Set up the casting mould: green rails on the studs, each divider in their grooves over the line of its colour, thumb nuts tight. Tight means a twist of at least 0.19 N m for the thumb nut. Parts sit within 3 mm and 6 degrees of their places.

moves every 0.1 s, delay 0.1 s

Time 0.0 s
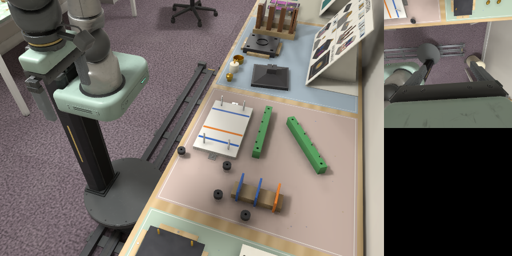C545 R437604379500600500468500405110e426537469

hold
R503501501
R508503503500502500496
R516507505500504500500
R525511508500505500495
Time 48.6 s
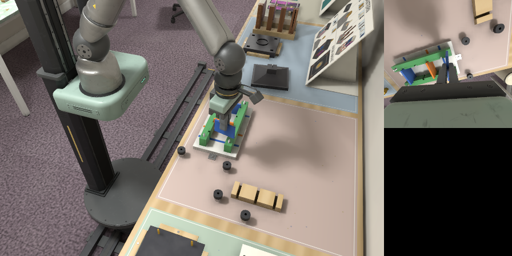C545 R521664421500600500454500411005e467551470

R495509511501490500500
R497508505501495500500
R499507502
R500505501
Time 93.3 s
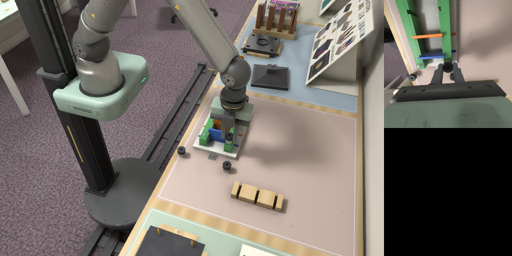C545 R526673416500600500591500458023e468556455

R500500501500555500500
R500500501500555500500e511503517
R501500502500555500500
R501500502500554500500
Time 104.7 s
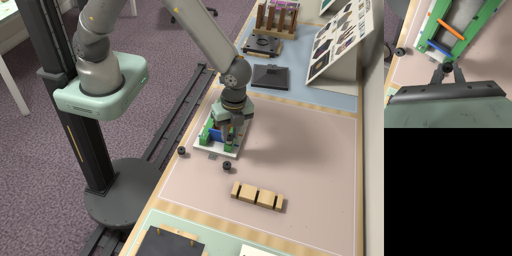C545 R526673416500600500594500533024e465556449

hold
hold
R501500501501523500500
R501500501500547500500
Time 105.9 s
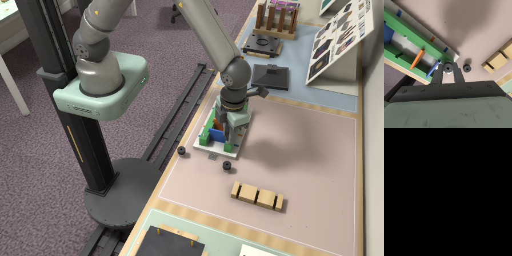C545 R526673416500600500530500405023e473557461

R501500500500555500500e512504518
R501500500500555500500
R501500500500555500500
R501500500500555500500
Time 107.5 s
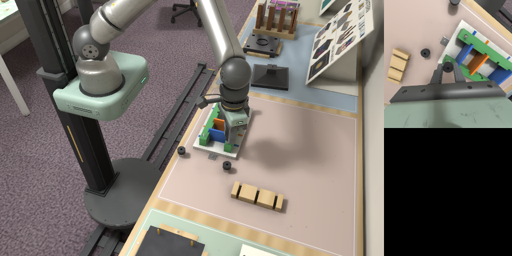C545 R527673417500600500480500598036e491571488

hold
R499500500500496500500
R499500500500477500500
R499500500500456500500
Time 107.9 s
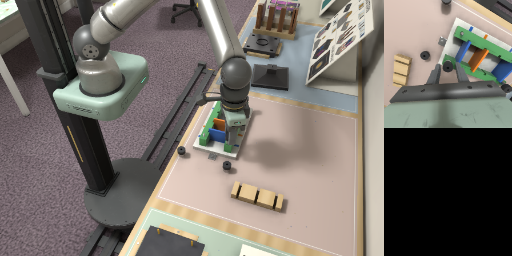C545 R527673416500600500480500598036e491570487

R500500500500447500500
R500500500500446500500
R500500500500445500500
R500500500500445500500e490490487
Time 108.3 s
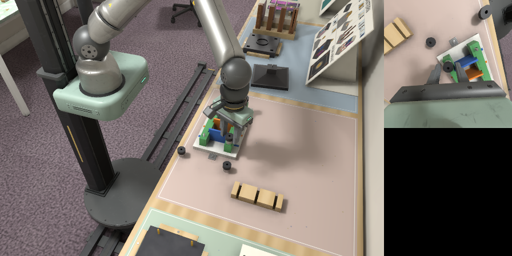C545 R527673416500600500422500562036e487566482

R500500500500446500500
R500500500500446500500
R500499500500446500500
R500499500500445500500
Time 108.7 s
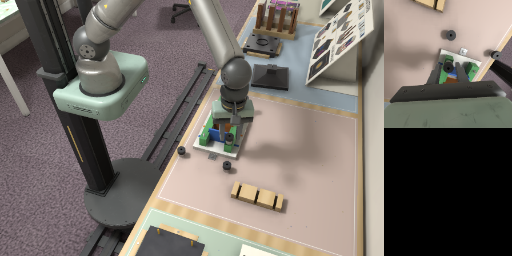C545 R527673416500600500404500474036e481561473

R500500500500445500500
R500500500500445500500e491495487
R500500500500446500500
R500500500500446500500
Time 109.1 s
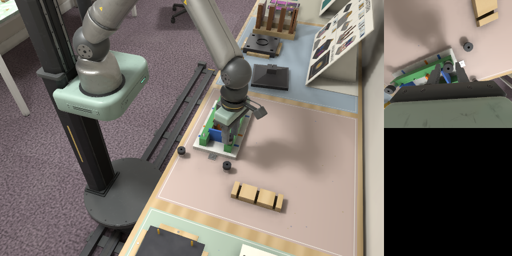C545 R527673417500600500455500410036e476558467

R499500499500446500500
R500500500500446500500
R500500501500445500500
R500500500500445500500
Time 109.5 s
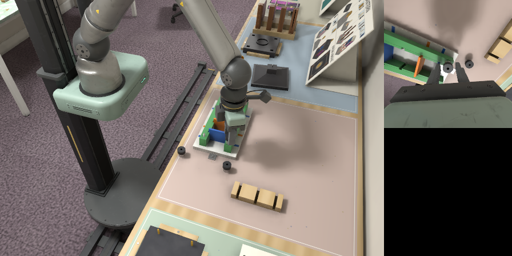C545 R527673416500600500536500407036e472556460

R500500500500446500500e493499488
R500500500500446500500
R500500500500445500500
R500500499500446500500
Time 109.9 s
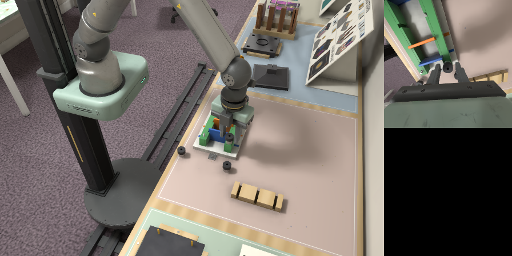C545 R527673417500600500589500455036e469556455

R500500500500452500500
R500500501500460500500
R500500500500476500500
hold
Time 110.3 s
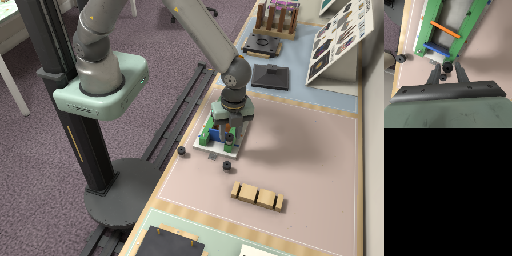C545 R527673417500600500597500526036e466556449

hold
R500500500500500500464
hold
hold
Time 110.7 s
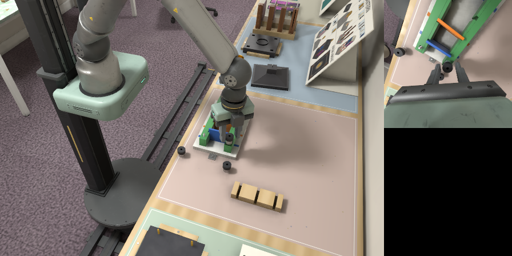C545 R526673416500600500594500533024e465556449

hold
hold
hold
R501500501500524500500
R501500501500547500500
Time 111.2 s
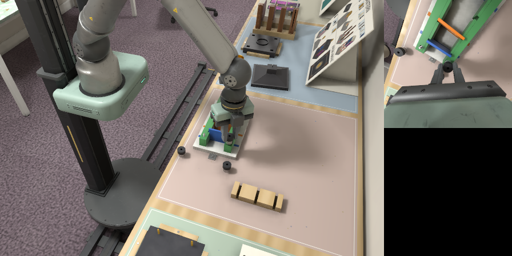C545 R526673416500600500596500528023e465556449

R501500501500554500500e510500516
R501500501500555500500
R501500501500555500500
R501500501500555500500
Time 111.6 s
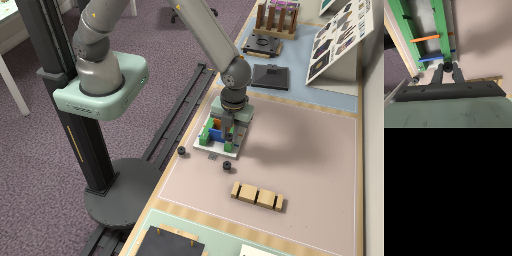C545 R526673416500600500586500449023e469556455

R501500501500555500500
R501500501500555500500e511503517
R501500501500555500500
R501500501500555500500
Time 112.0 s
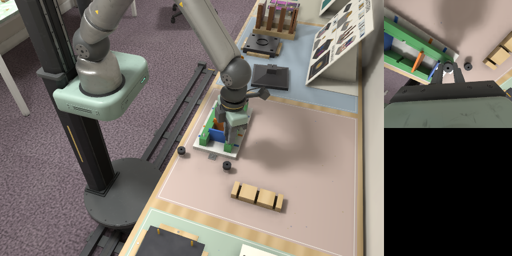C545 R526673416500600500520500402023e473557461

R501500500500555500500
R501500500500555500500
R501500500500555500500
R501501500500555500500e512507518
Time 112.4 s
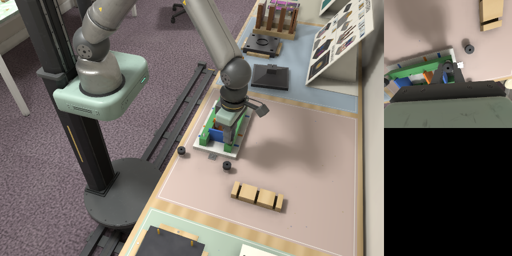C545 R526673416500600500433500426023e478559469

R501500500500555500500
R501500500500555500500
R501500500500555500500
R501501500499555500500
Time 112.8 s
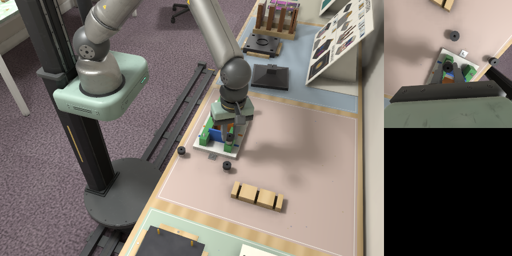C545 R526673416500600500401500490023e482561475

R501501500499555500500
R501501500500554500500e514513518
R501500500500550500500
R501500500500545500500
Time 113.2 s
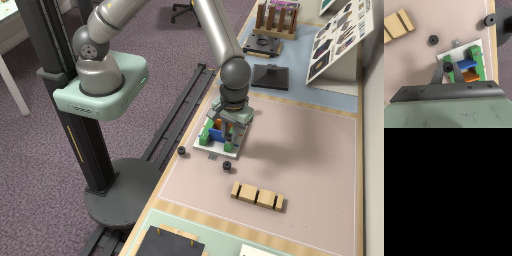C545 R527673416500600500425500566023e487566482

R500500500500538500500
R500500500500533500500
R500500500500528500500
R500500500500522500500
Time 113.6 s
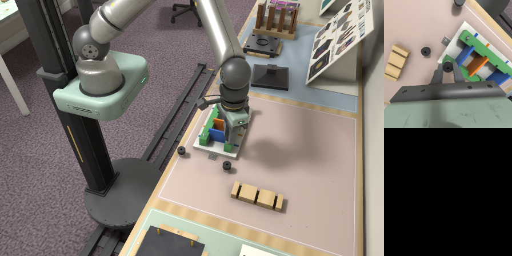C545 R527673416500600500472500596023e490570486

R500500500500512500500
R500500500500505500500
hold
hold
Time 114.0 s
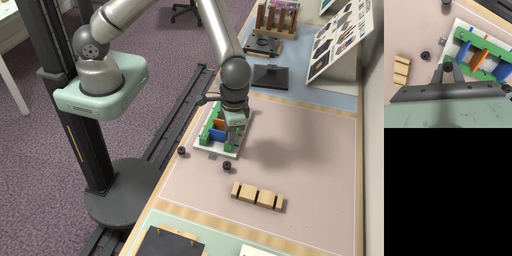C545 R527673416500600500486500599024e491571488

R500500500500509500500
R500500500500516500500
R500500500500516500500
R500500500500513500500e505507506
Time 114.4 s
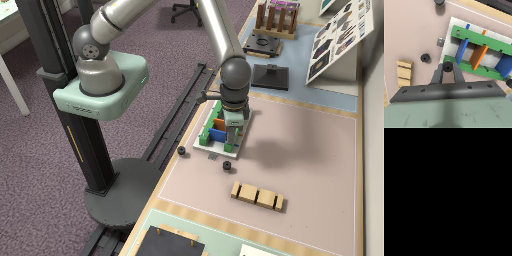C545 R527673416500600500502500600024e492572489

R500500500500508500500
hold
hold
R500501501500501500516
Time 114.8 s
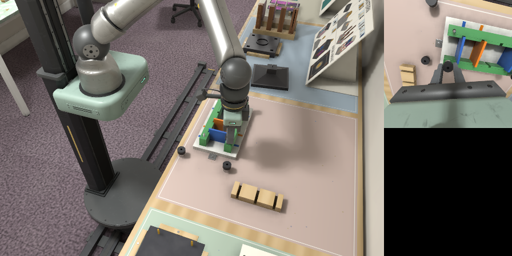C545 R527673416500600500509500600024e493574490

hold
R500500500
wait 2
R500498500
R500496500
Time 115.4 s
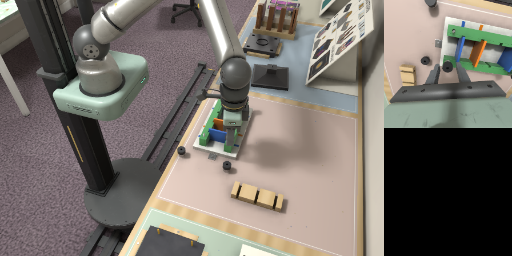C545 R527673416500600500509500600040e493574490

R500493500
R500491500
R499489499500496500500
R499489498500491500500
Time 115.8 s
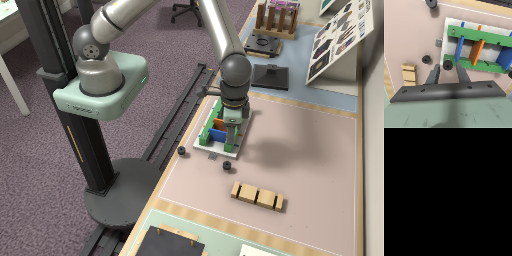C545 R527670416500600500509500600040e491572491

R500491496500485500500
R500493495500478501500
R499495493500470500500
R498498491500464500500
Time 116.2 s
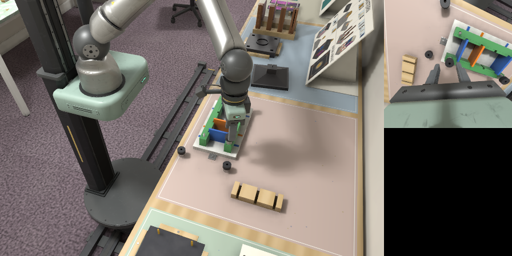C545 R526666414500600500481500598040e489568487

R498499490500461500500
R499500490500459500503
R498500490500458500500
R498500490500458500500e494495485
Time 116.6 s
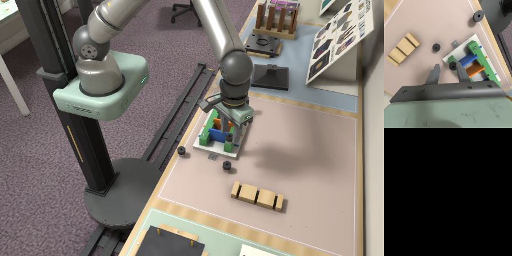C545 R526666410500600500428500569043e485564479

R499500491500458500500
R499500491500459500500
R498499489500459500500
R498500490500458500500
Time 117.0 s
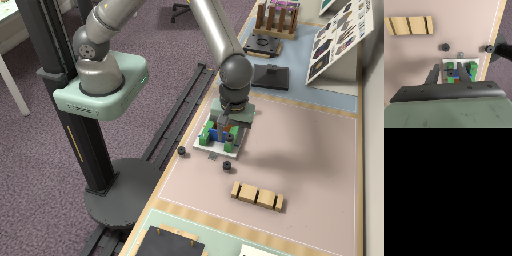C545 R525666407500600500402500521043e483563473

R499500491500458500500
R499500490500459500503
R498503491500462500500
R499507492500467500500
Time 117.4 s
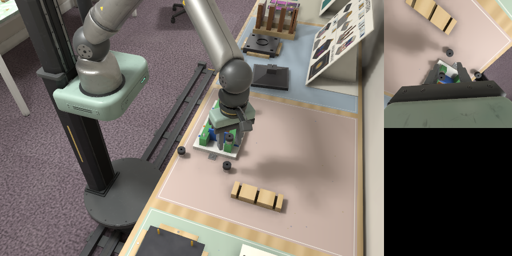C545 R525665402500600500409500458046e479561466

R499511494500473500500
R499515495500480500500e503506492
R499517498500488500500
R500517499500495500500
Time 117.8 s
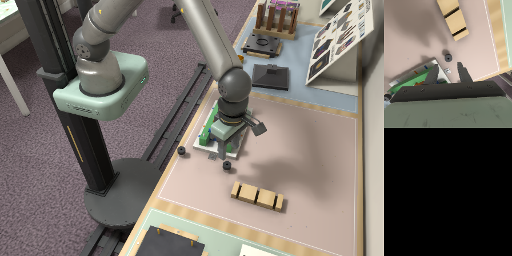C545 R524670399500600500434500425046e479562460

R500513499
R500509500500500500500
R500505500
R500503500
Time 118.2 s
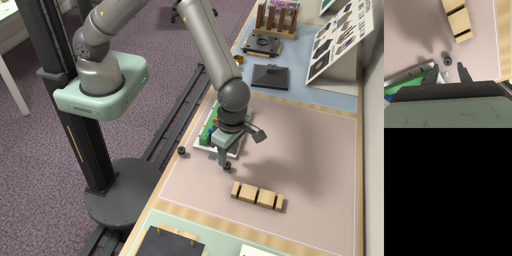C545 R524676399500600500438500421046e481565458

hold
R500501500
hold
hold
hold
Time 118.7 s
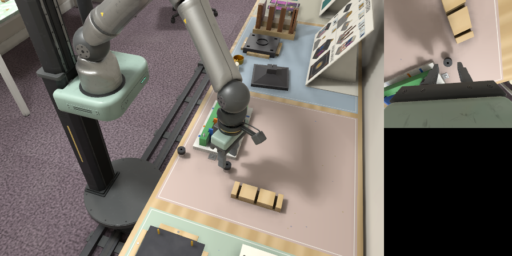C545 R524677399500600500438500422046e481565458

R500503500
R500507500
R500513500
R500517500
R500515500
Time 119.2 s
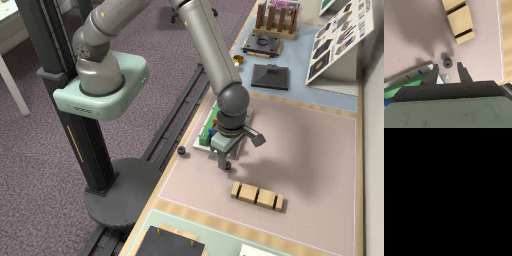C545 R524681399500600500438500422046e483568457

R500509500500500500460
R500504500500500500460
R501502500500500500460
R500501500500500500490
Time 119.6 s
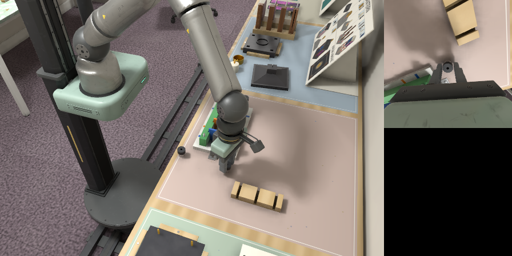C545 R524685399500600500438500422024e484569456

R500500500500500500490
R500497500500500500490
R500492500
R500485500
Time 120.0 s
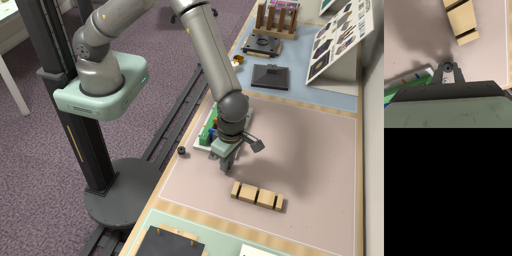C545 R524683399500600500438500422024e483568456

R500479500
R500472501500499500500
R500468501500498500500
R499469502500493500500
